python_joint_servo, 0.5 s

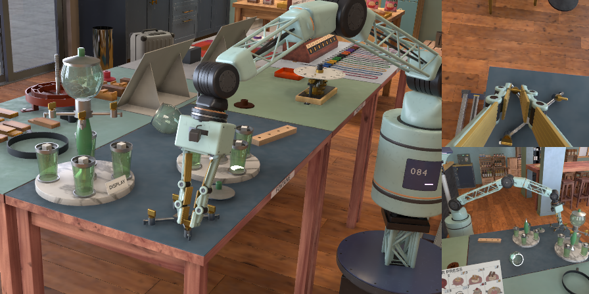R joints 41 63 48 8 52 -23, 917 -735 54, 29 -11 -95, -38 -93 0, 23. Torso joints 18. Camera 2210 -547 738, -93 -9 -36, -11 99 5
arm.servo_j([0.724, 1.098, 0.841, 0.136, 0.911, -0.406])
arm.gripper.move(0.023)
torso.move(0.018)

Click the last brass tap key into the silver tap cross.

arm.servo_j([0.723, 1.107, 0.843, 0.136, 0.902, -0.400])
arm.gripper.move(0.018)
